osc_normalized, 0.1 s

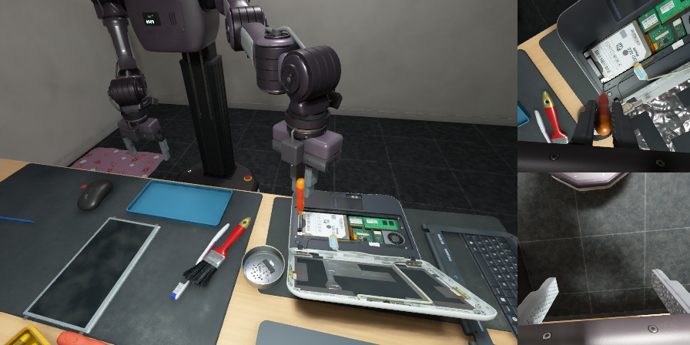R 442 32 770, 0 0 -100, 0 100 0, 110. L 656 536 899, 5 3 -100, 53 84 5, 17. Camera 1023 550 1227, -75 -20 -63, -23 97 -4

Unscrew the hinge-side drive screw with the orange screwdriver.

[0.000, 0.000, 0.000, 0.000, 0.000, 0.000, -1.00, 0.000, -0.001, -0.003, -0.016, -0.007, 0.331, 0.99]
